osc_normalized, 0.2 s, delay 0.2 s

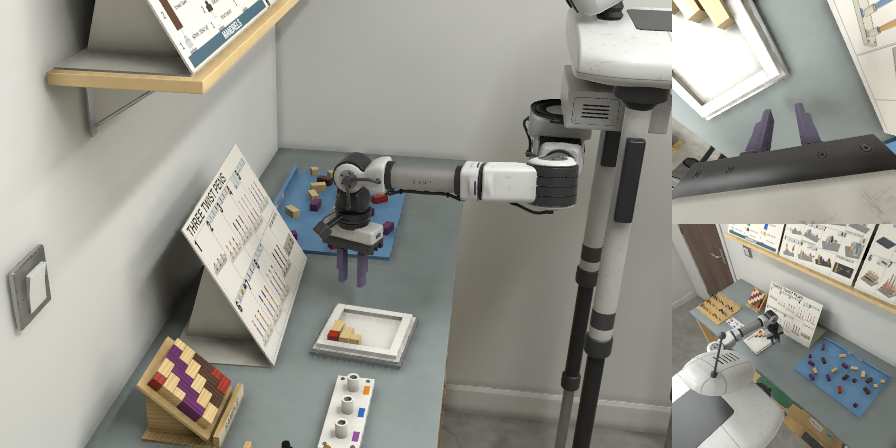R 632 331 920, -1 0 -100, 93 -36 -1, 31. Base. Camera 394 1886 1780, 16 -89 -43, -98 -18 1

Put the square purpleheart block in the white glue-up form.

[-0.004, -0.359, 0.000, 0.005, -0.007, -0.204, 0.44, 0.000, 0.000, 0.000]
